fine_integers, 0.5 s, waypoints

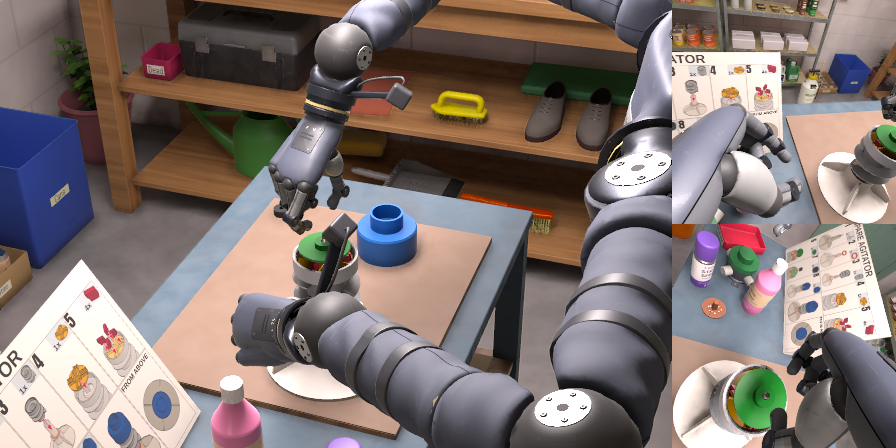R 497 10 245, -5 -11 -99, 32 94 -12, 23, tips 16 20 107, 16 73 108, 6 43 74, -10 40 66, -21 39 60. L 442 245 260, 3 -71 -70, -100 -5 0, 8, tips 15 -30 124, 16 -64 125, 6 -43 74, -10 -40 66, -22 -39 59. Base. Camera 17 1151 1040, 31 -78 -54, -94 -35 -4
49665,1048,24519,-5137,-30598,1840,2306,1612,2036,10670,1645,7336,10785,614,4348,7371,-1005,4011,6604,-2143,3904,5968,44231,24542,26026,18105,-17145,7490,829,1508,-3003,12406,1561,-6359,12536,639,-4305,7377,-974,-4018,6585,-2152,-3934,5936,0,0,0

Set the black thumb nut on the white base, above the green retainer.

49641,1078,24512,-5129,-30598,1841,8315,1672,-854,12407,2219,10415,12481,554,9083,12489,-1010,4007,6590,-2119,3907,5976,44232,24533,26053,18105,-17146,7492,864,1514,-3006,12413,1508,-6418,12530,634,-4312,7396,-979,-4003,6536,-2124,-3928,5878,7,1,0
